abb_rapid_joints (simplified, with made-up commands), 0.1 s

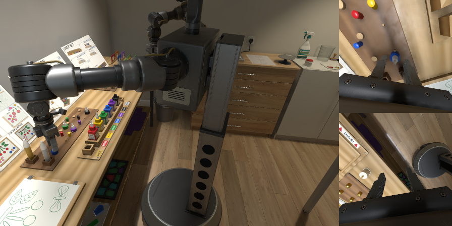R joints 128 63 -132 120 -76 10 -117, 416 -443 174, 0 0 -100, -98 18 0, 50. L joints 96 50 -119 94 -66 3 22, 516 413 43, 0 0 -100, -93 37 0, 41. Torso joints 729. Base. Camera -164 882 668, 26 -80 -54, -94 -34 5
T_ROB_R: MoveAbsJ [128.3,62.9,-132.3,120.2,-75.6,10.5,-117.2], v10, fine, tool0;
T_ROB_R: g_MoveTo 50.4;
T_ROB_L: MoveAbsJ [96.5,49.5,-118.9,93.7,-66.1,2.6,21.8], v10, fine, tool0;
T_ROB_L: g_MoveTo 41.1;
Set_torso [729.4];
Set_base [0.0,0.0,0.0];

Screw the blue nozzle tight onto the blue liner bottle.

T_ROB_R: MoveAbsJ [128.4,62.9,-132.3,120.2,-75.7,10.4,-117.2], v10, fine, tool0;
T_ROB_L: MoveAbsJ [93.5,48.9,-119.0,92.0,-63.8,1.3,21.0], v150, fine, tool0;
